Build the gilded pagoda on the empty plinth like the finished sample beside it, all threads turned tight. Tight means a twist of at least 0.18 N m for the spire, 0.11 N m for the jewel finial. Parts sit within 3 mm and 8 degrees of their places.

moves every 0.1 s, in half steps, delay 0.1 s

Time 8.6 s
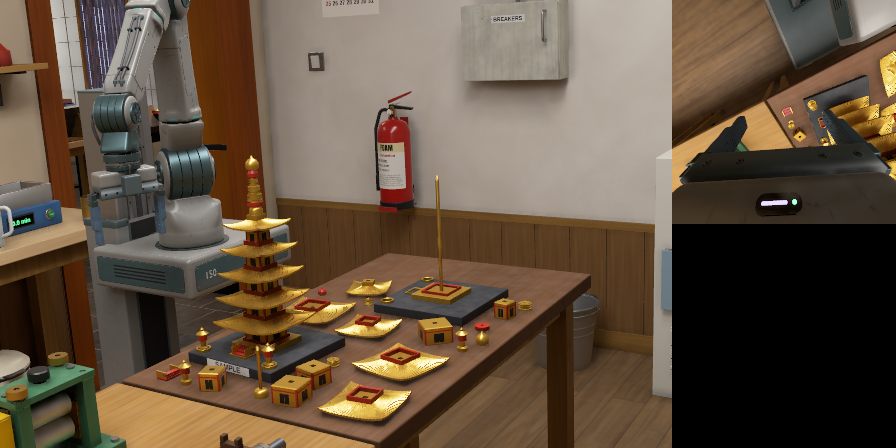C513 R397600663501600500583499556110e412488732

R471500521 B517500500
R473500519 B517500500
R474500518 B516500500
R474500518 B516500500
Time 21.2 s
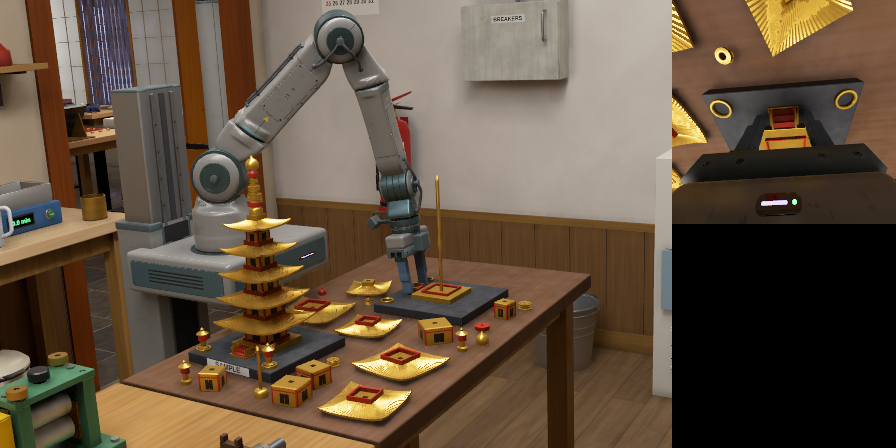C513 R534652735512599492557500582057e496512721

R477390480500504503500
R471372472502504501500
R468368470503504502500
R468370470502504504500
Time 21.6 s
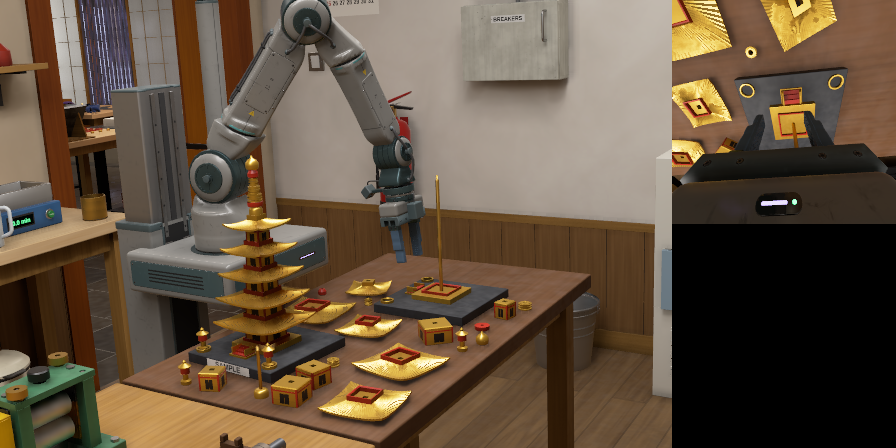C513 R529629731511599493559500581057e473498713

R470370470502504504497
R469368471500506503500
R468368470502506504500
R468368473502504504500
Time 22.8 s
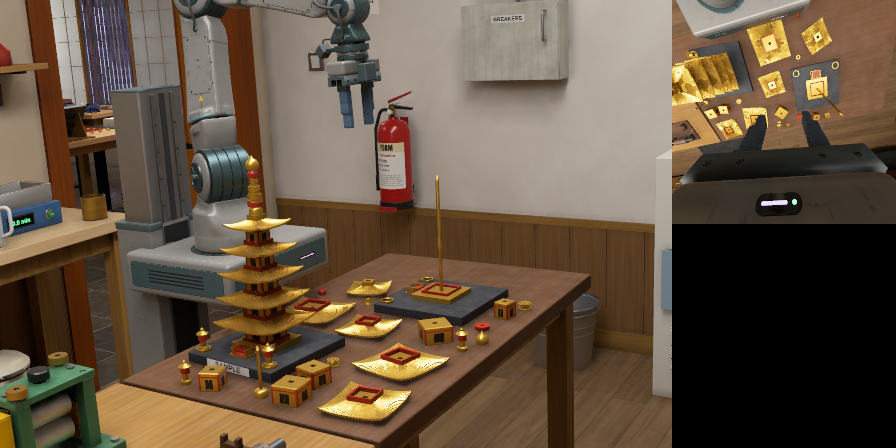C513 R502556707503600498568500573051e425490754

R394492405508514509500
R392500404507514508500
R392500404505514509496
R394500405508514509500
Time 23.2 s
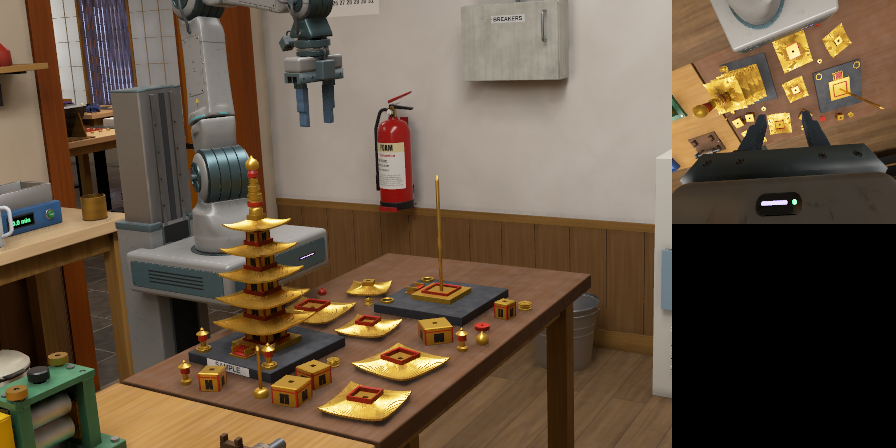C513 R481555688498600504575499566051e426490752

R395500404508514509500
R393502403508516509500
R394506405508516509500
R398526409507514508500
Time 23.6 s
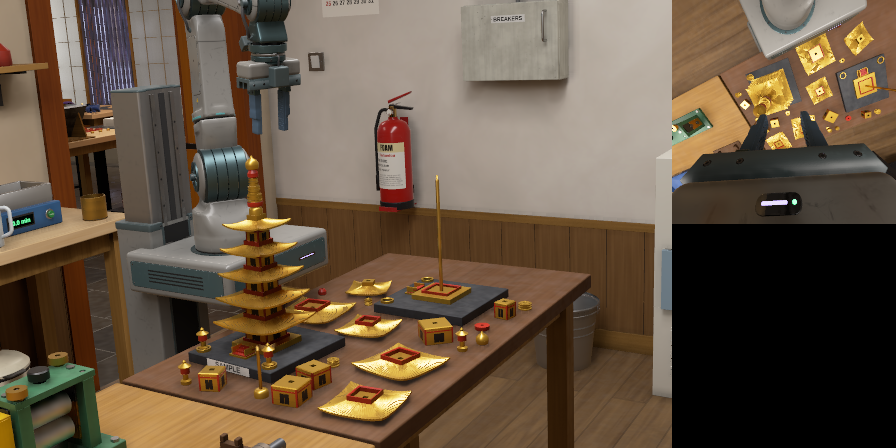C513 R460555669493599511582499558047e429488741

R405550414507512508497
R419582428505510506500
R436606443504508505500
R452624458503506502500
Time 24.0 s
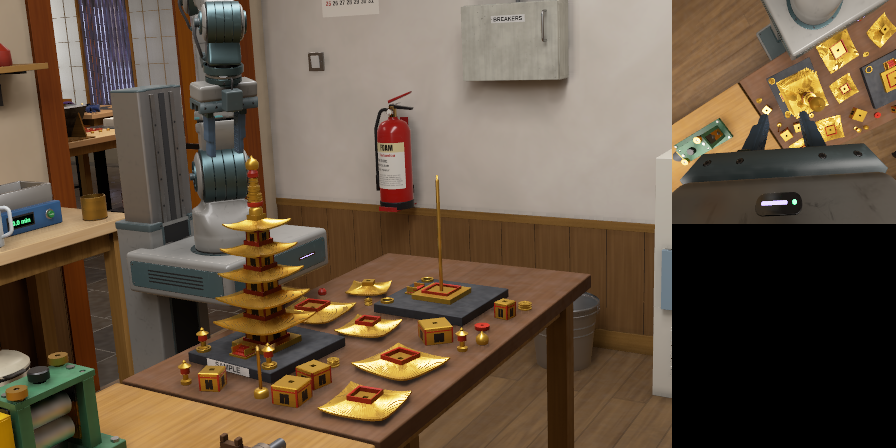C513 R442567653491598516586499551044e433487726

R458630465503506502500
R464634468502506504500
R466634469502504504500
R466632472500504503500e502528396
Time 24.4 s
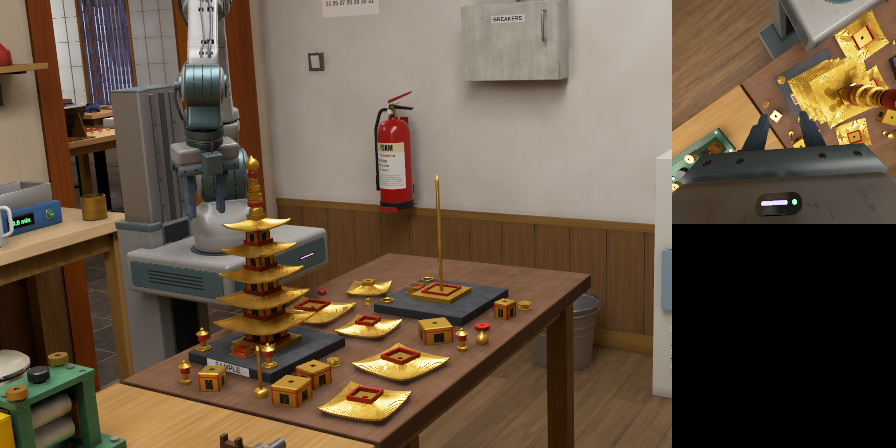C513 R434593646490598519588500547044e436490707

R466632472502504501500
R466630472502504501500
R469630471502504501500
R469628471502504501500
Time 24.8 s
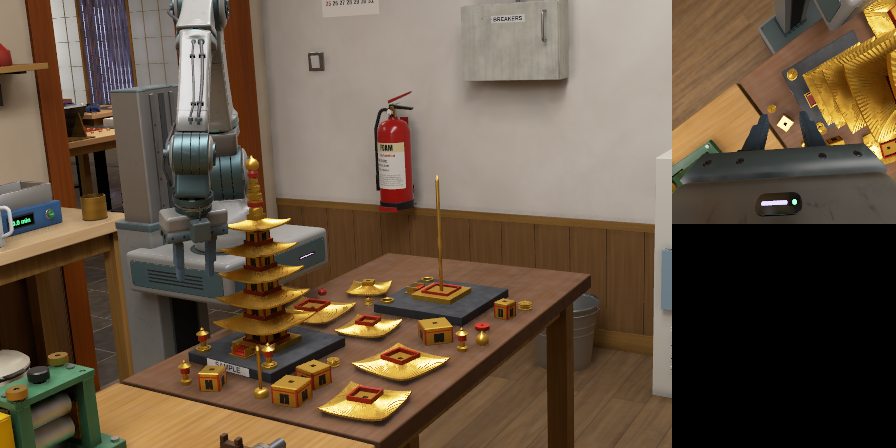C513 R428621640489597522589500545044e435500683

R468620473502504501500
R474594478500504503500
R485562486
R494530495
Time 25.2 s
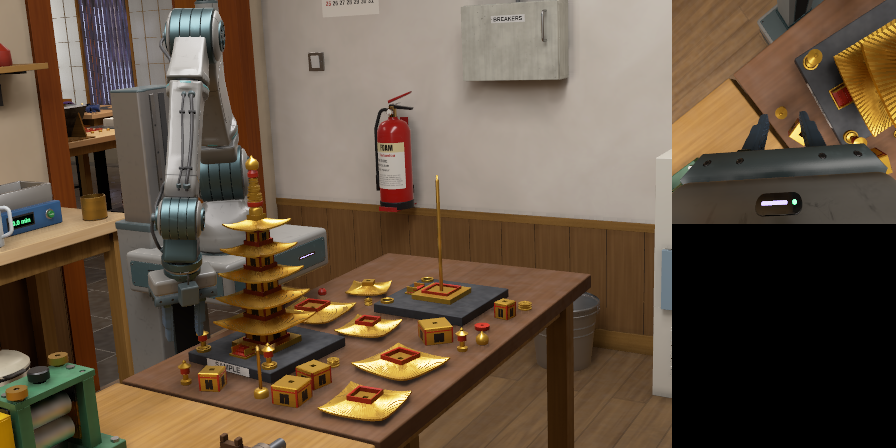C513 R422643635489597524591500542044e435512666

R497510498
hold
hold
hold
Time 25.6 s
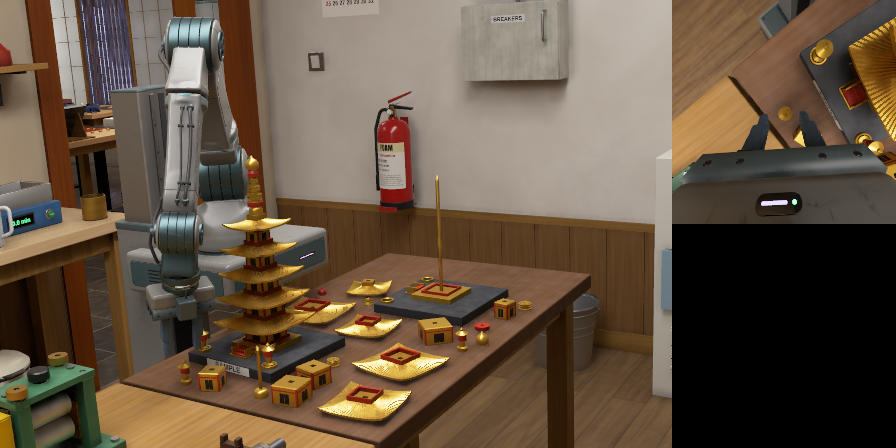C513 R421645634489597523591500542044e435513665

hold
R500512503
R500524507
R500534507
R499538504
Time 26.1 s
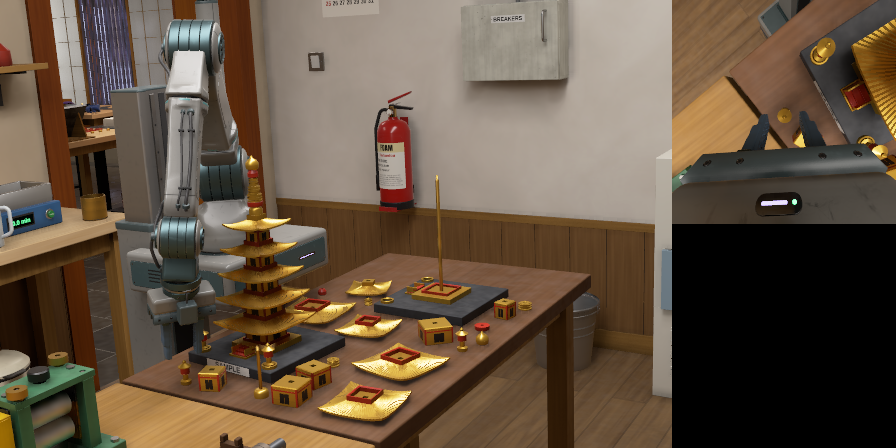C513 R421650635489597523591500542044e435515663

R499536502
R500528500
R500514500
hold
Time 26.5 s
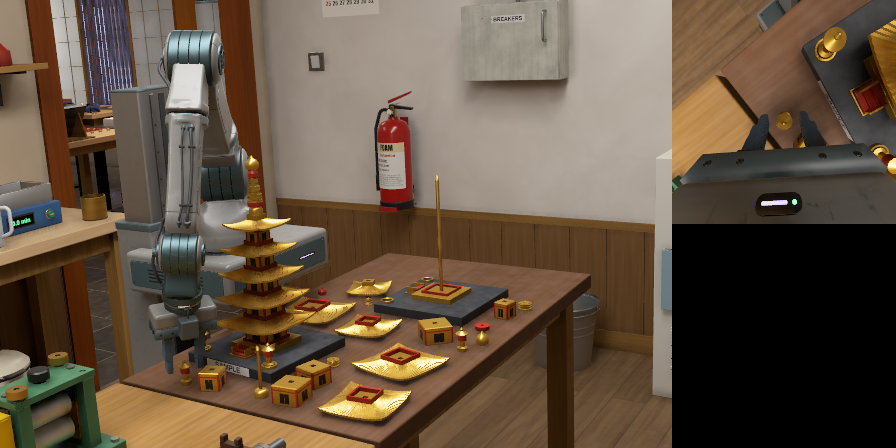C513 R421655635489597523591500542044e435519659

R500500500
R500500500501500498488
hold
R500500500500500500500
hold
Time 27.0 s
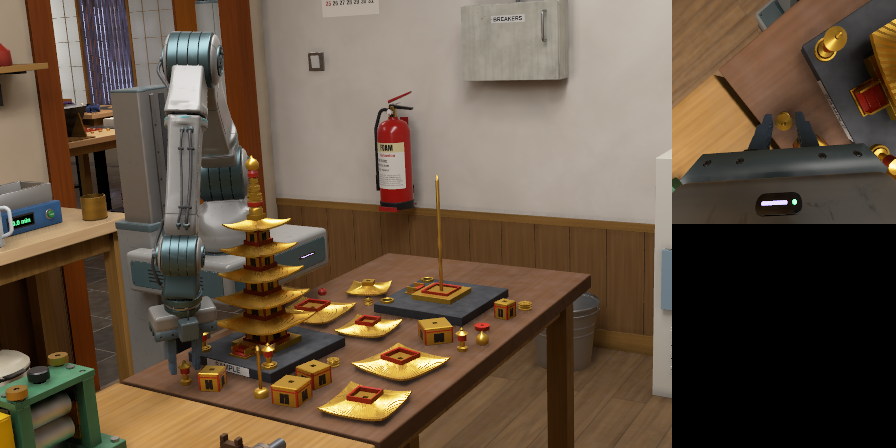C513 R421656635489597524591500542032e434519659

hold
hold
R500500500500500500469
hold
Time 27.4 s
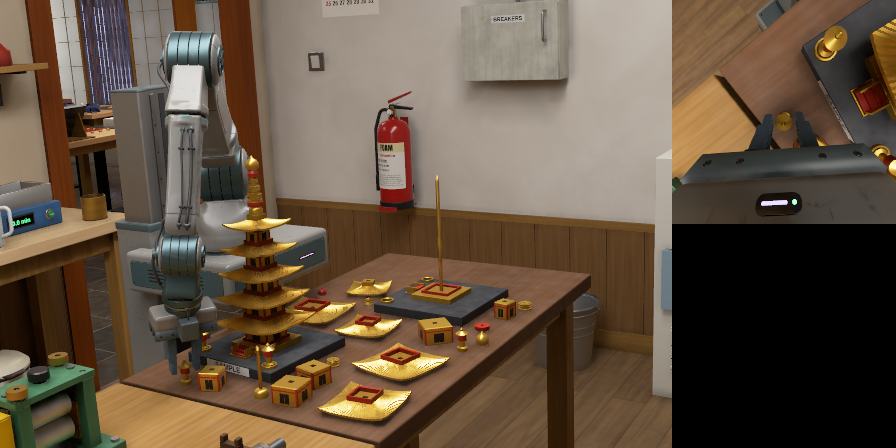C513 R421656635489597523591500542023e435519659

hold
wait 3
R500480500
R502458501
R507426508
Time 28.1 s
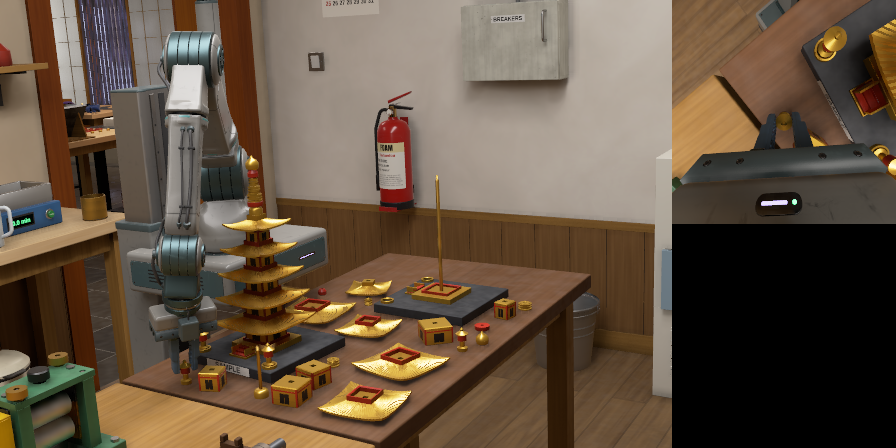C513 R421653635489597523591500542022e435516662

R515400514
R521380519
R526372522
R526370522
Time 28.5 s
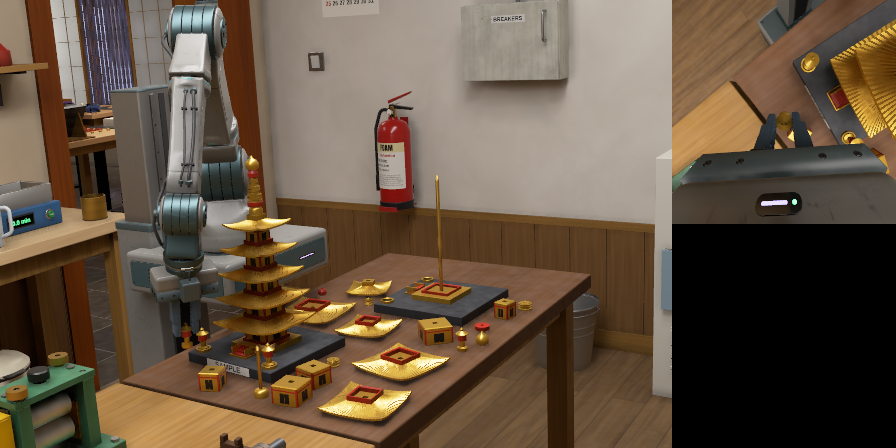C513 R424632638489597523591500542022e436502680

R526370522
R527370524
R527368524
R527368524
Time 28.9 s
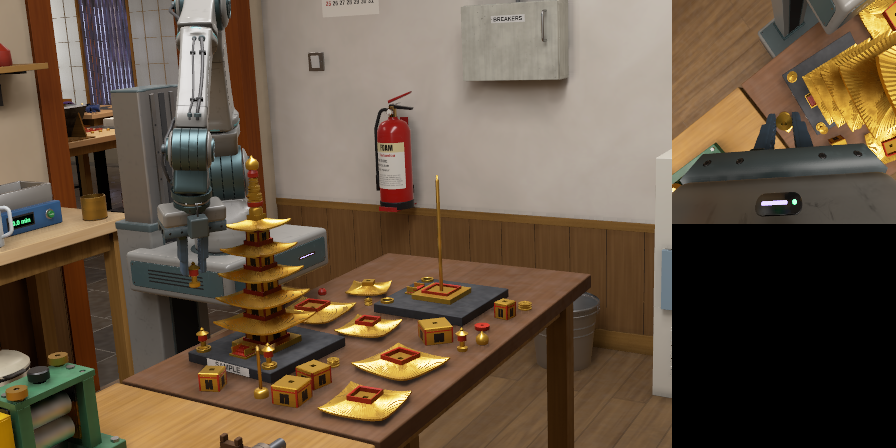C513 R430605643489597523590500543022e436492701

R526368522
R527368521
R530370523
R541378532
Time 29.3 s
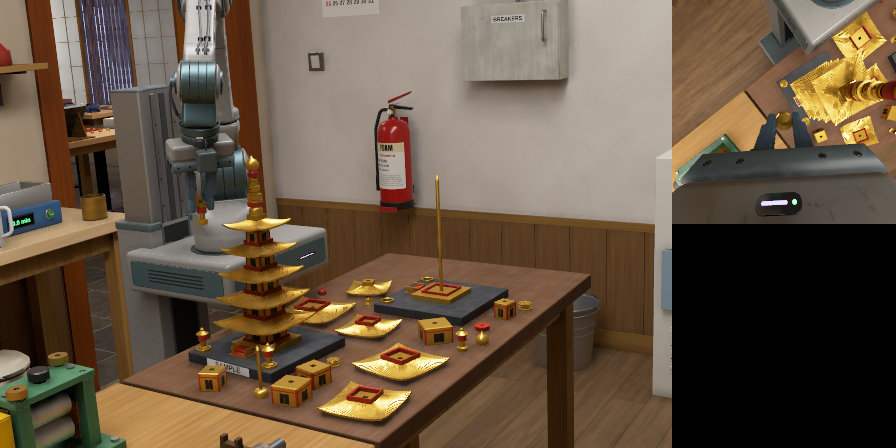C513 R435577648489597523590500543022e434488718

R554388544
R572412561
R588440576
R599470584
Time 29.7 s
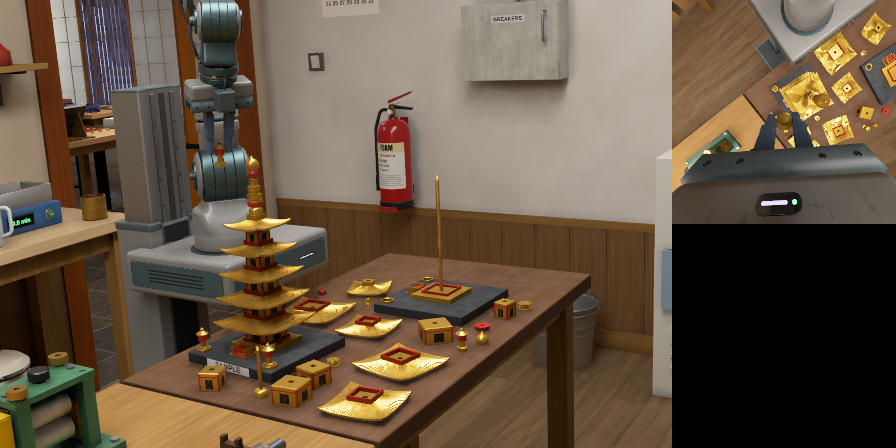C513 R448557658489597523590500543022e432487731

R603490587
R604500588501502498500
R606502589e500502530
R606502589
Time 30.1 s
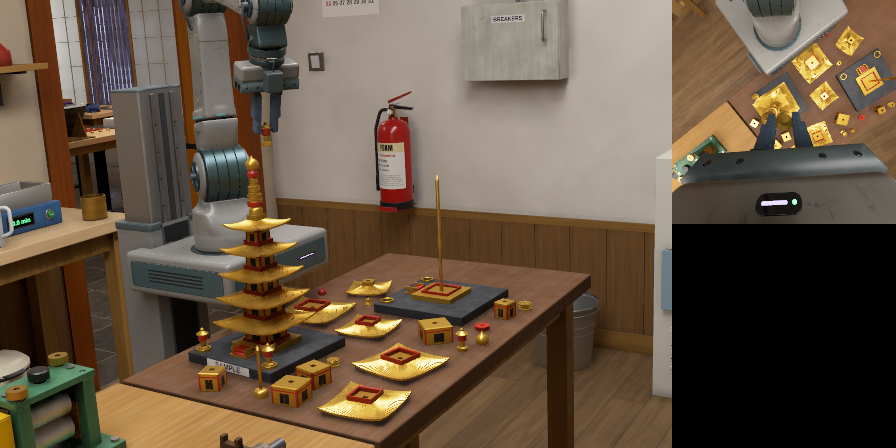C513 R468554677489597523591501542022e430487739

R606506589
R603520587
R599540581
R585570570
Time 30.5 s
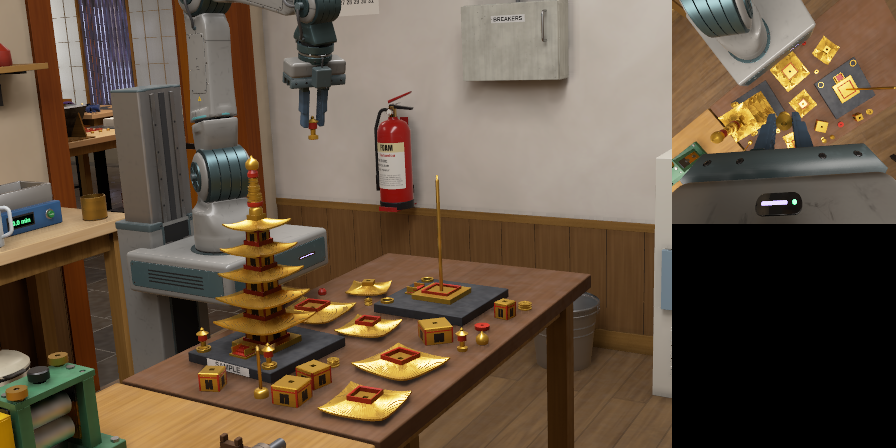C513 R489557695489597523591501542022e432487739

R570598556
R551618542
R540628531
R532632524
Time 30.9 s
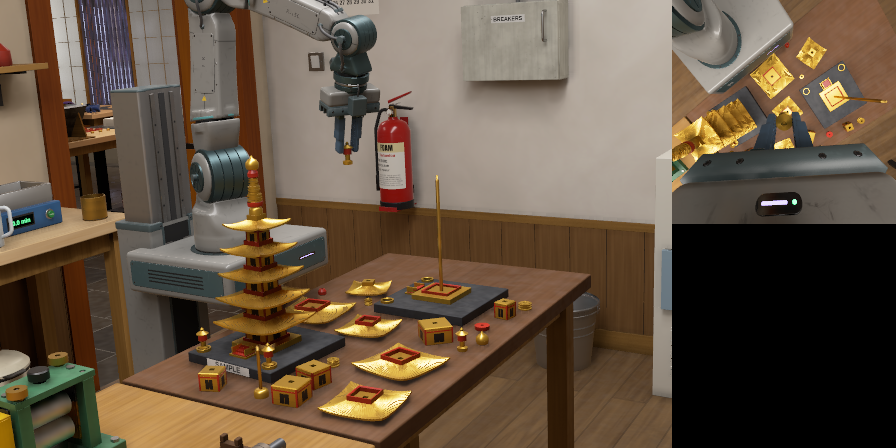C513 R502577706488597523591501542022e438487730

R530634523
R529634525
R529632525
R529632525
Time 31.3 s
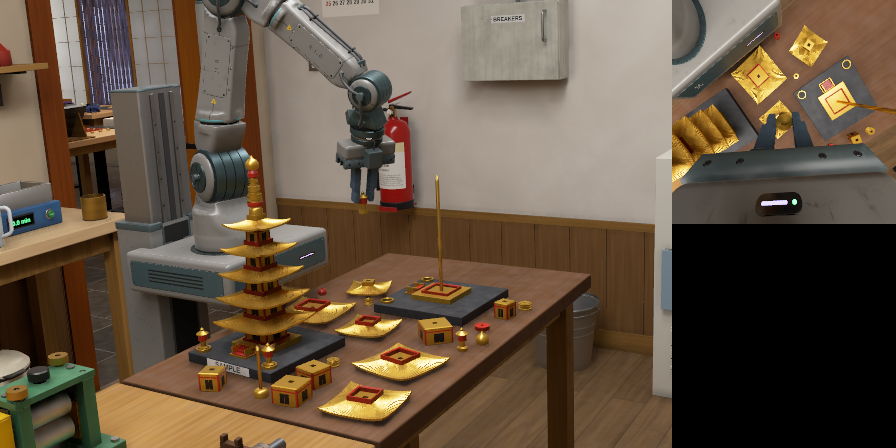C513 R508604711488596524591501542022e453491714

R529632525e597552416
R530628523
R526618522
R519592517
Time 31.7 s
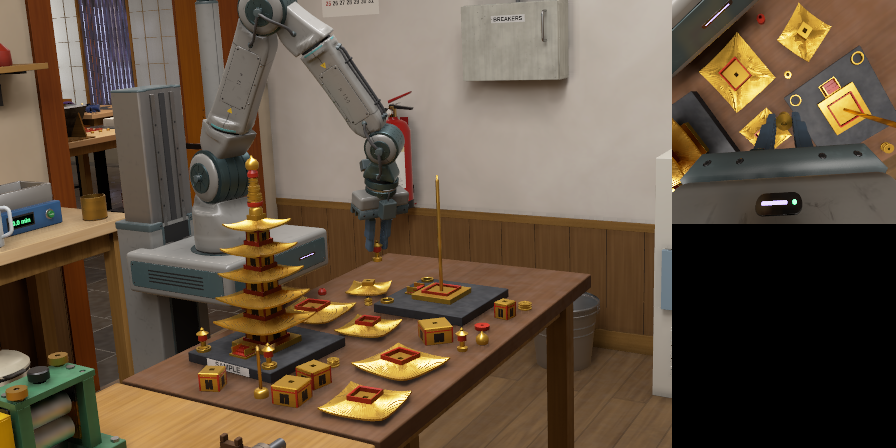C513 R514631716489596524591501542022e474503699

R513562513
R506530505
hold
R500500500
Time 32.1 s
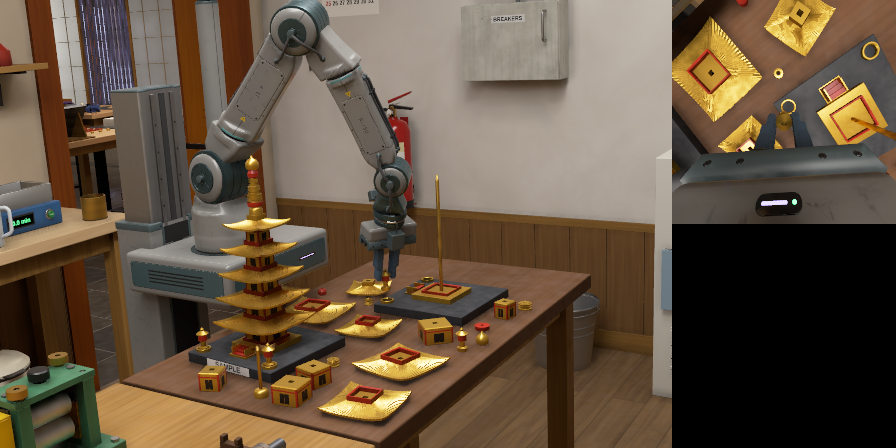C513 R516642718489597523591500542022e481508697

hold
hold
R500506507
R501514516
R501520518
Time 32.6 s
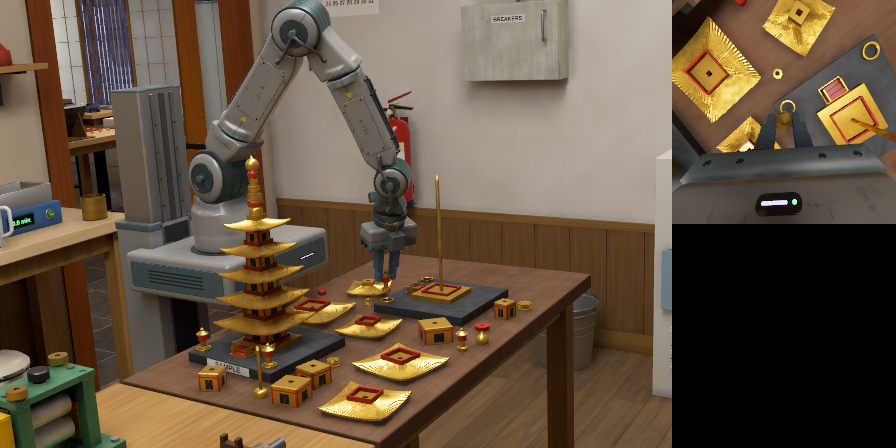C513 R516644720489597523591500542022e483509697

R501522518
R499520512
R501516506
R500514500
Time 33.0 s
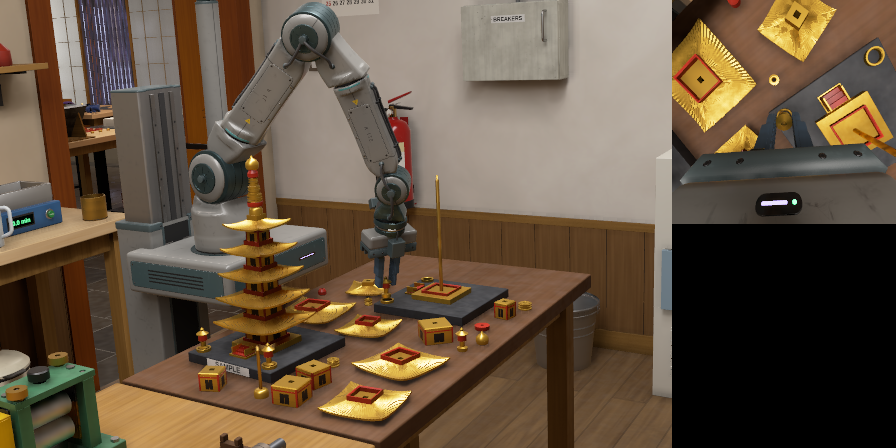C513 R516648722489597523591500542022e486511698

R501516498
R500512500
hold
hold
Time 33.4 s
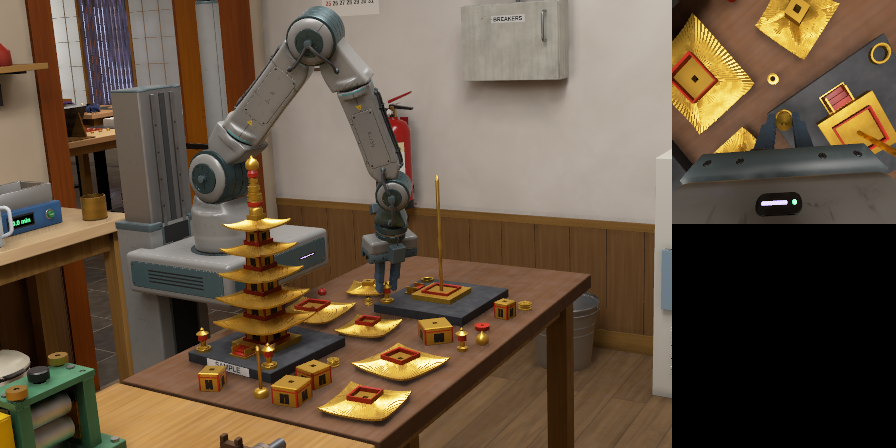C513 R517650722489597523591500542022e488513697

R500500500500498500522
hold
hold
hold
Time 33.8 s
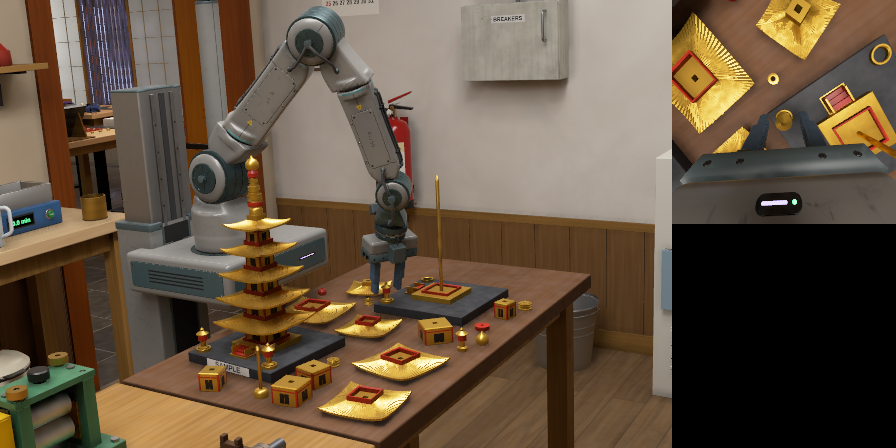C513 R517650722489597523590500543044e488513697

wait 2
R500480497
R505462491500502500500
R520460457497510498500
R540472422491520495500
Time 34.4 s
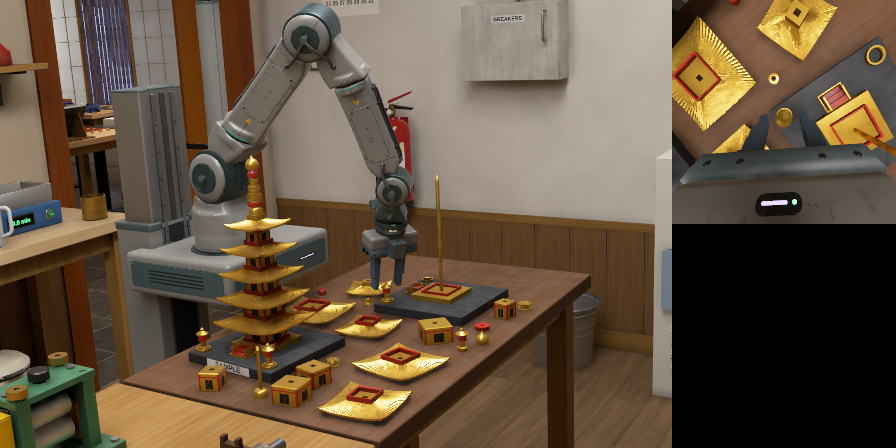C513 R517645721489597523591500542044e484509698

R553488392488526496500
R560500380488528496500
R562508374487528497500
R562510374485528496500e520530470
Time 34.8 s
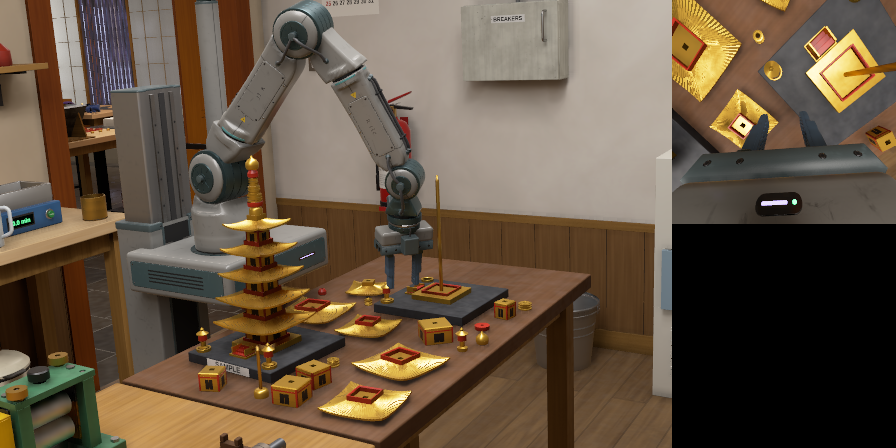C513 R528643698496598517597500524044e484512693

R562508376484528498500e524532473
R561508375484528498500
R560508380486528499500
R555508389486526499500
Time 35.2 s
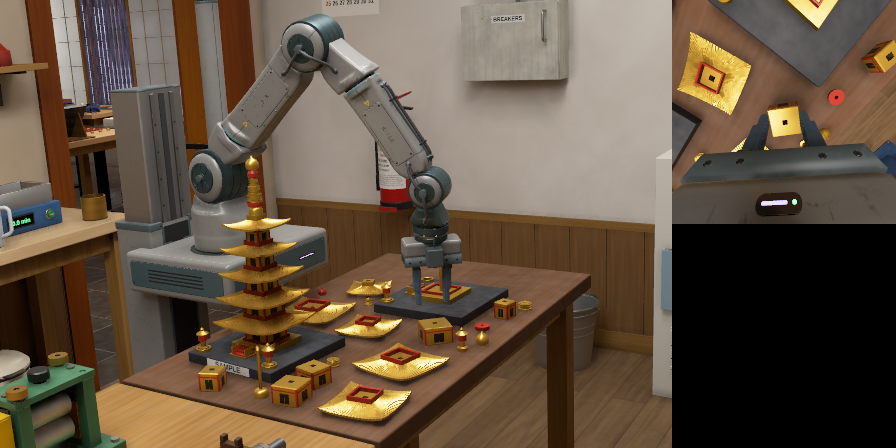C513 R541645673499600507600500504044e490519688

R542506413488520499500
R528504444493512500500
R514502473496506499500
hold
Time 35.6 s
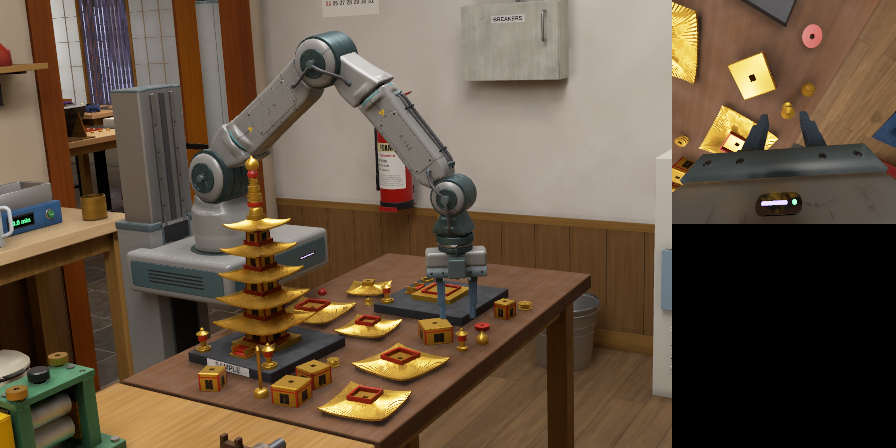C513 R549646657500600501600500492044e494525686

hold
hold
R500512503
R502524504
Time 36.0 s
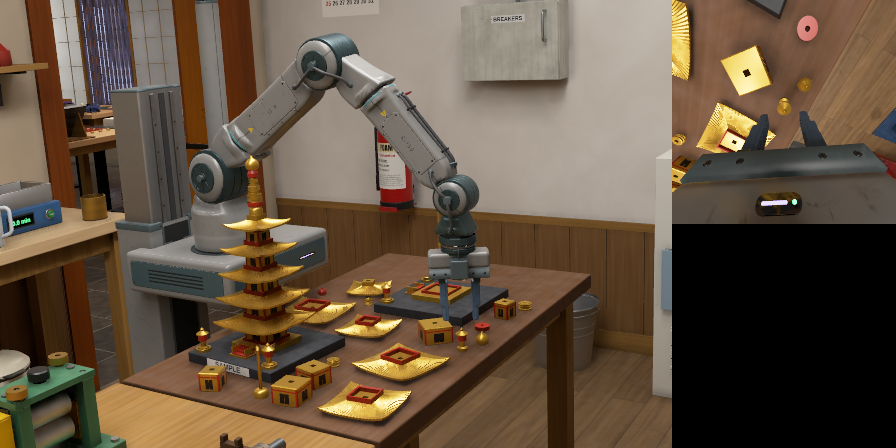C513 R549646656500600500600500491044e494525686

R502536504
R500538503
R499536502
R500528500
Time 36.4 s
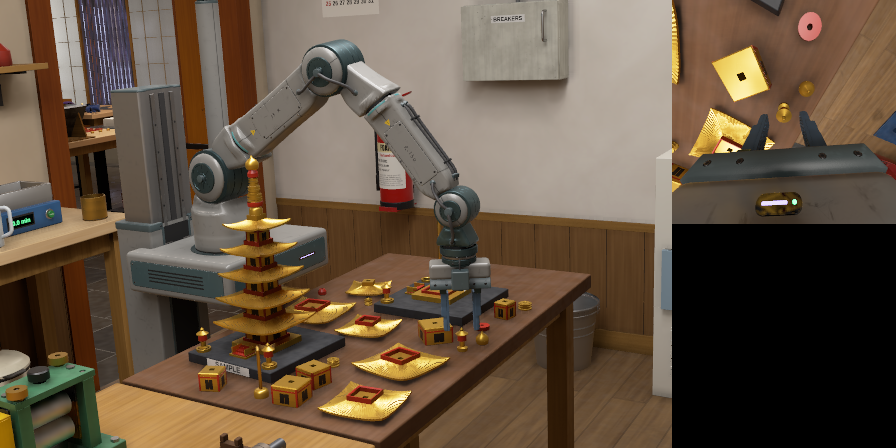C513 R549653657500600500600500491044e497530684

R500516500
hold
hold
R500498500500500500487
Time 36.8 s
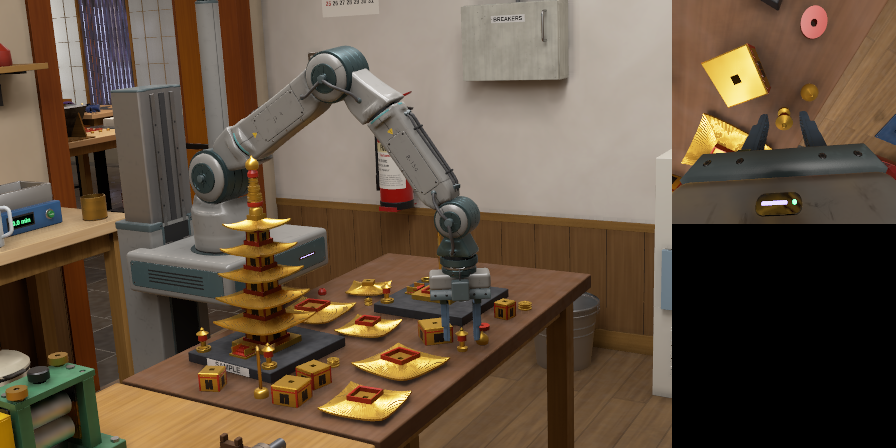C513 R549656657500600500600500491044e498531684

hold
hold
hold
R500500500500500500469
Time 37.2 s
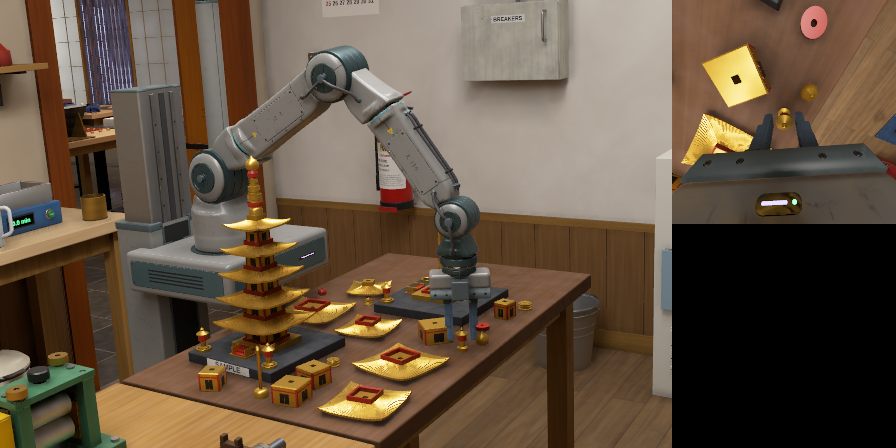C513 R549656657500600500600500491031e498531684

hold
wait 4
R500482500
R500458500
R500424500
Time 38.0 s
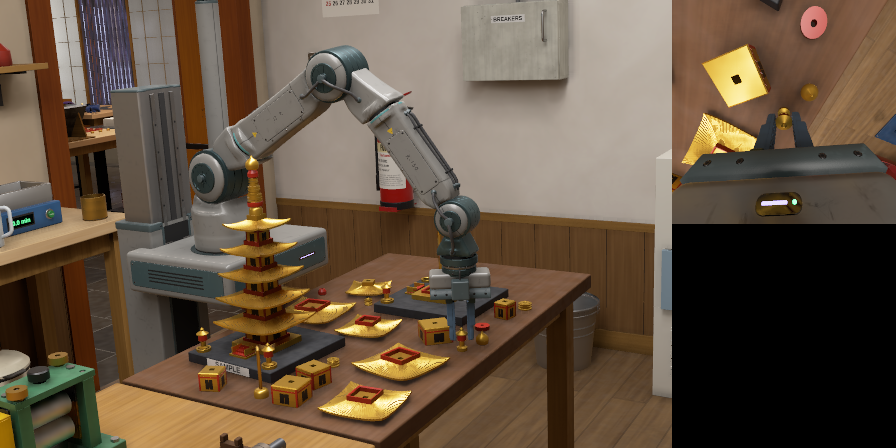C513 R549654657500600500600500491022e496528685

R499398502
R500376503e452436523
R499368504
R500364503
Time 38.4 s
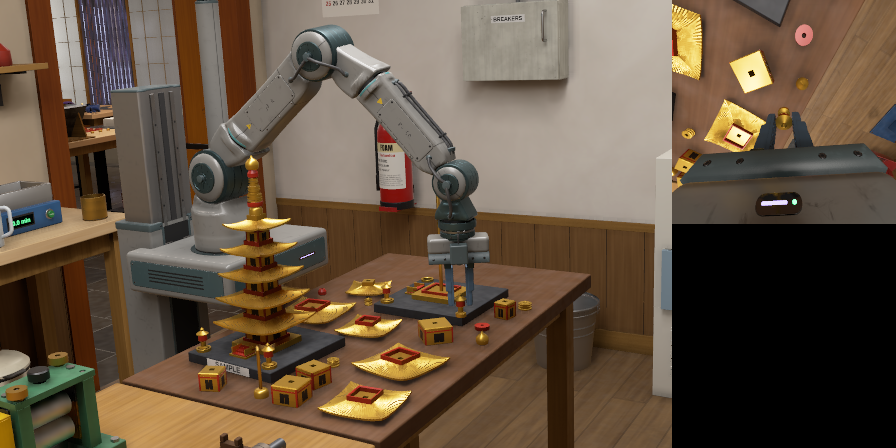C513 R549632658500600500600500491022e487516690

R501364506
R501366506
R500366507
R497370523
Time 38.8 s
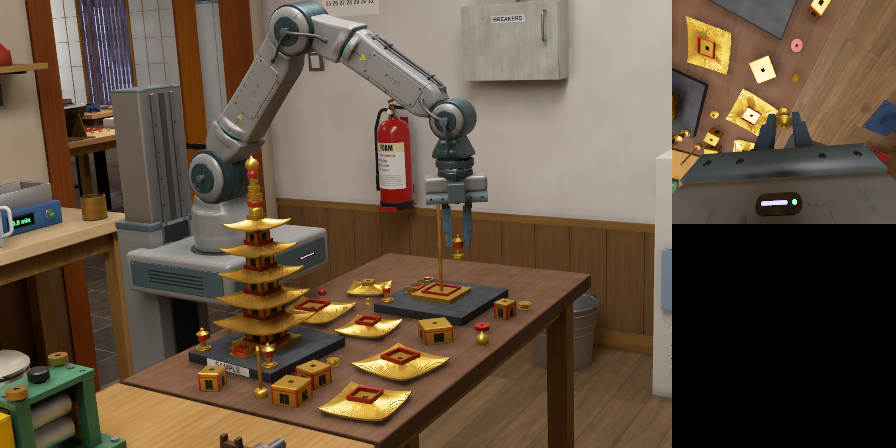C513 R549604658500600500600500491022e478506697

R497380546
R495410579
R491442609
R490472628
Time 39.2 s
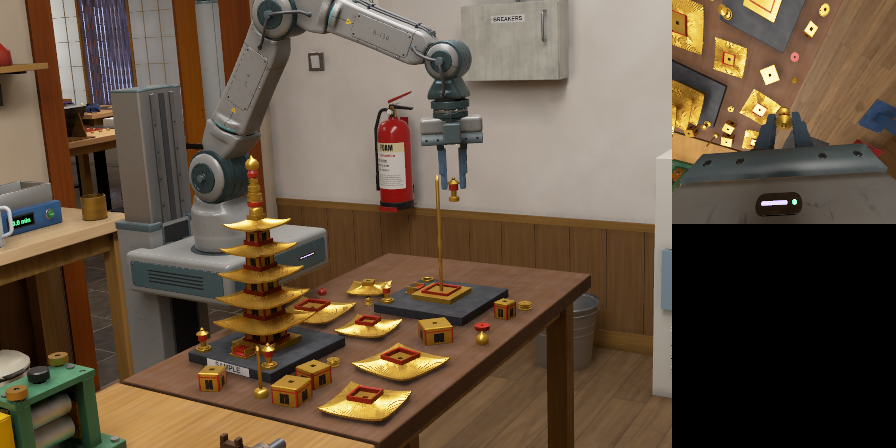C513 R548582670500600500600500491022e470498708

R490490634
R489500635
R489500635
R489500635
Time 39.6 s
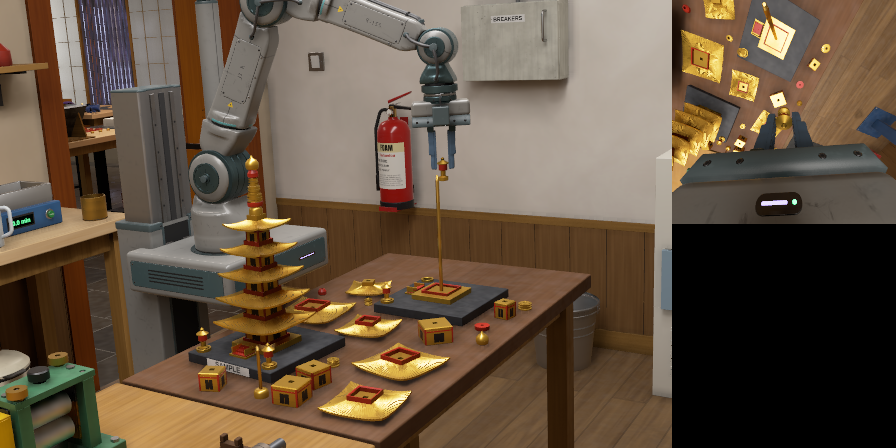C513 R546580698500600499600500491022e464493719

R489500635
R490500634
R490502634
R492516632
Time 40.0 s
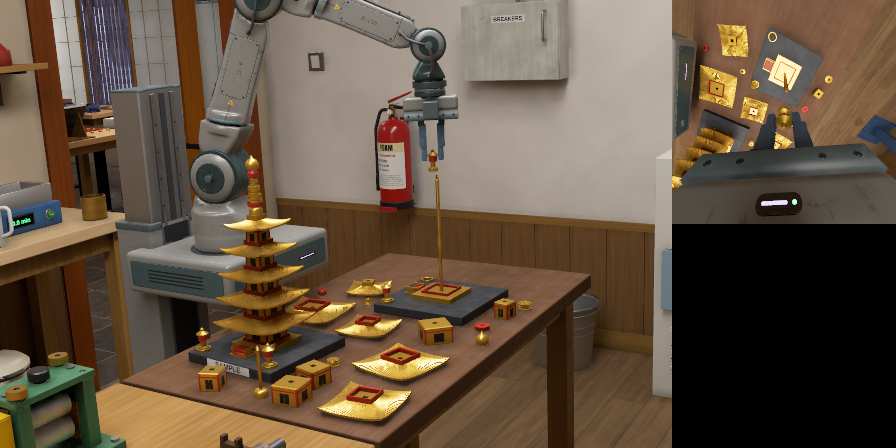C513 R544580726500600499600500491022e461491726

R490536624
R492572600
R494602571e549518505
R498624539
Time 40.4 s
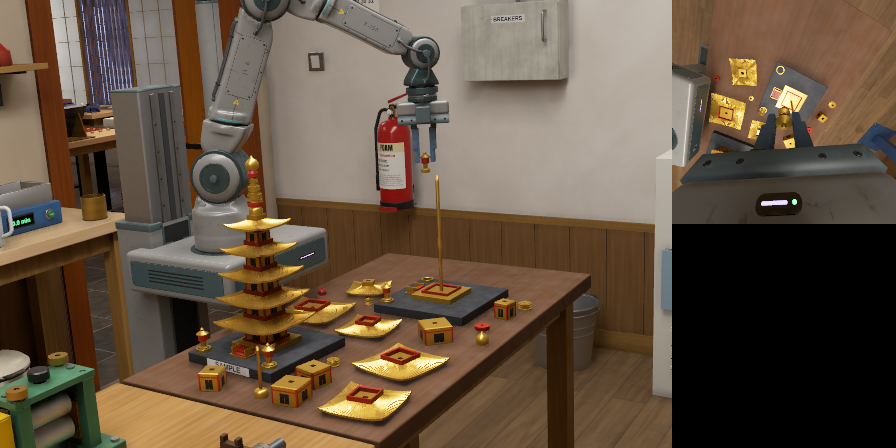C513 R542590749500600499600500491022e467493730

R501630516
R498634506
R498634503501500498500
R499632504
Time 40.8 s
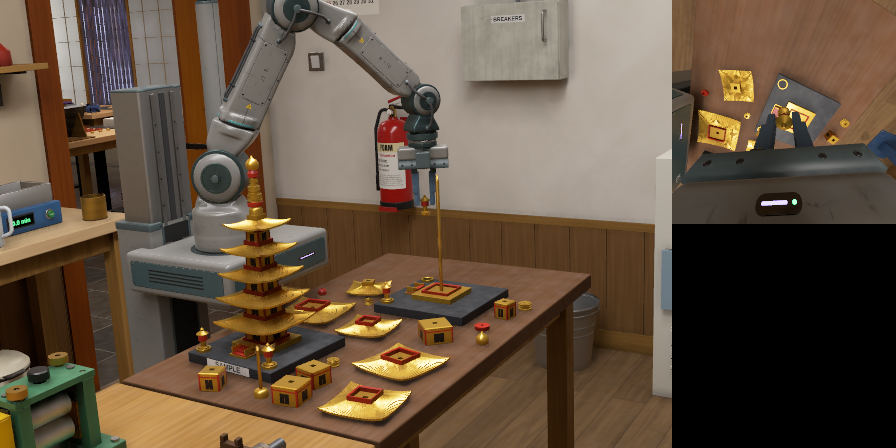C513 R542618753500600500600500491022e482501731

R500624503
R500596503
R499562502
R497528500
